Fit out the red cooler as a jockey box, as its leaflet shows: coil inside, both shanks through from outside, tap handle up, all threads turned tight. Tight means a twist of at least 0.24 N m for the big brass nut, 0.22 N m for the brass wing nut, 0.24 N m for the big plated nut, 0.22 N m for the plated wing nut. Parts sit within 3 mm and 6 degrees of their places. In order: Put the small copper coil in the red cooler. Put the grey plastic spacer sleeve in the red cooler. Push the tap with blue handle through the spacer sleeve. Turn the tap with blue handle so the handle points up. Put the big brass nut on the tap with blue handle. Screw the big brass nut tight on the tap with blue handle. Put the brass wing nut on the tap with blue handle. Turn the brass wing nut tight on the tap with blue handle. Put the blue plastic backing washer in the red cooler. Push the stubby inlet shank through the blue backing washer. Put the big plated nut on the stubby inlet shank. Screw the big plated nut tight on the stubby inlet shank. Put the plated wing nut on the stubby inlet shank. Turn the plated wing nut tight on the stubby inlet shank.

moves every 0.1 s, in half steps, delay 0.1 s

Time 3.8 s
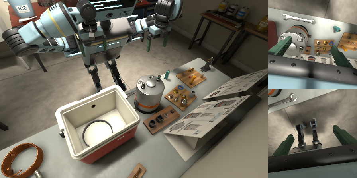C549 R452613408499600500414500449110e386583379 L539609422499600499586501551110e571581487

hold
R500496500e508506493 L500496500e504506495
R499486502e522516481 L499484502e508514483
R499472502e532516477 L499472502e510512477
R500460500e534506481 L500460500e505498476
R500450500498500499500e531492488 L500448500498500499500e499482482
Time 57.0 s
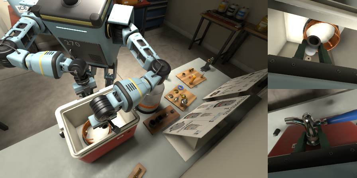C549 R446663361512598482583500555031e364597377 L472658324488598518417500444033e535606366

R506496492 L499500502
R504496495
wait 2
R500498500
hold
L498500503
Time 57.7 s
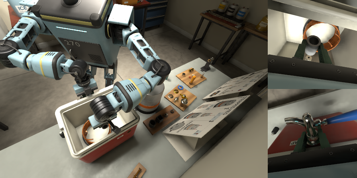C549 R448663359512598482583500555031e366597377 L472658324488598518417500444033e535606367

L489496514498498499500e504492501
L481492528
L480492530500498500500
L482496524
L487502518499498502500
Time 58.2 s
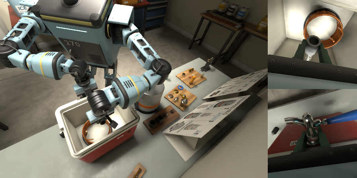C549 R448663359512598481583500555031e366597377 L468657329488598517418500443033e536605367

L492504511
L495504506
L498504503
L498504503
L498504503
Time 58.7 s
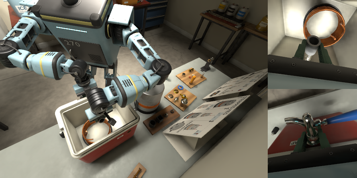C549 R448663359512598481583500555031e366597377 L466658332488598516418499443033e536606367

L498504503
L498504503
L498504503
L498504503
L498504503
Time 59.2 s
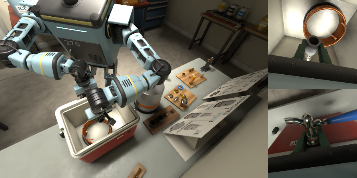C549 R448663359512598482583500555031e366597377 L466658332487598517418499443033e536606367

L498506503503500500500
L496506505508500503500
L495504506510502507500
L496504505506502505500
hold
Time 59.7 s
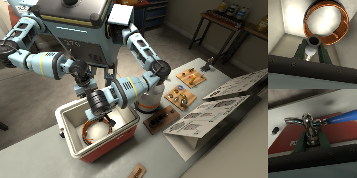C549 R448663359512598482583500555031e366597377 L465659333484596522417500443033e536607367

hold
L496502505508502506500
L492504511516502509500
L484504521514502508500
L478502533
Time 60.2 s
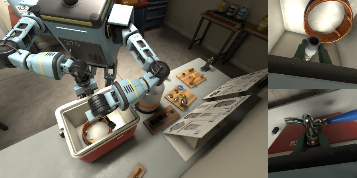C549 R448663359512598482583500555031e366597377 L464660335480593530417500444033e535608367

L473502540
L474502541
L479502532502500501500
L486500522
L490500513
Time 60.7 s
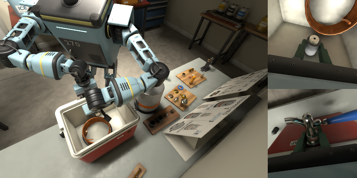C549 R448663359512598481583500555031e366597377 L458660344479593531417500445033e535610367

L494500508
hold
hold
L499500502500500500513
hold
hold
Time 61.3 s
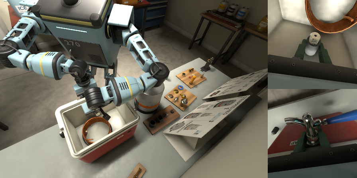C549 R448663359512598481583500555031e366597377 L457660346479593531417500444036e534611367

hold
L504500495492500504500
L511500486477498510500
L516498475461496518500e556486539
L522496464444496525500
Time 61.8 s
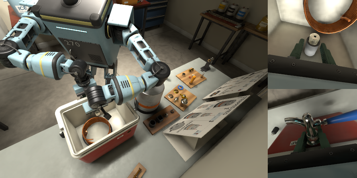C549 R448663359512598482583500555031e366597377 L457660344476594524417493444046e538610370

L521494466438496536500
L511496478446498549500
L504496491456500552500
L501496496466500545500
L498496499479500532466
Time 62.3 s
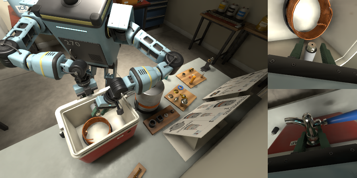C549 R448663359512598481583500555031e366597377 L461659338444580479431441458046e557608389

L500498500491500516500
hold
L500500500
L498500499500500500500
hold
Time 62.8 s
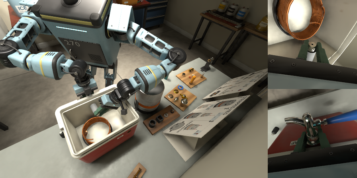C549 R448663359512598481583500555031e366597377 L461659337433569472441428464022e561607395

hold
L500500500
hold
hold
R502500501500500500521
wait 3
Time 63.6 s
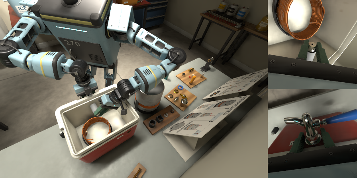C549 R448663359512597481583500555046e366597377 L461659337433569472441428465022e561607395

R497492500
R495474504
R492448511
R488420519
R484398525e483438500
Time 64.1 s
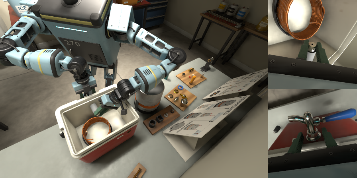C549 R447657360512597481583500555052e364594377 L461659338433569472441428465022e561607395

R480386530e480426503
R480390530e479438504
R484414525e486454505
R490446517 L500500500506500492500
R495474506 L499502502519500474500
